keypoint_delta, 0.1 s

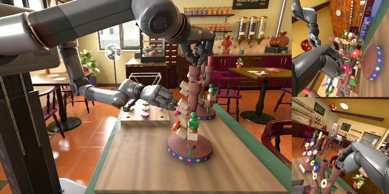R 147 51 488, 28 83 48, 81 -47 34, 0, tips 16 44 121, 24 52 125, 6 51 123, -14 44 56. L 94 231 571, 86 48 -18, -18 61 77, 10, tips 17 -34 123, 25 -60 125, 6 -60 125, -13 -40 67. Base. Camera 369, -1 31 95, 100 2 0

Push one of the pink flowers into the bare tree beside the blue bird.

R503511498496501501497502500t500496501i500499500m500500502r500500499 L496496501496513514503492487t500512500i501488500m500489499r500500500 B500500500
